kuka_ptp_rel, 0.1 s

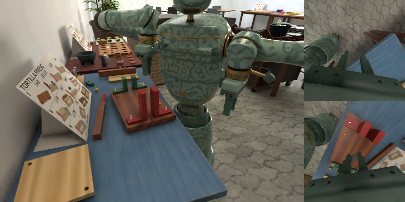R joints 127 20 -88 107 -109 118 -49, 438 -47 211, 4 -5 -100, 99 13 3, 20. L joints 118 68 -91 122 141 -120 0, 443 304 143, 0 0 -100, 99 -11 0, 36. Torso joints 200. Base. Camera 1004 378 483, -70 -50 -51, -57 82 -3

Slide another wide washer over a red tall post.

R: PTP_REL {A1 -1.10, A2 -4.12, A3 -0.73, A4 -2.28, A5 -0.55, A6 -2.01, A7 -2.35}
R: GRIP(16.9)
L: PTP_REL {A1 0.02, A2 -0.05, A3 -0.01, A4 0.00, A5 0.02, A6 -0.01, A7 0.06}
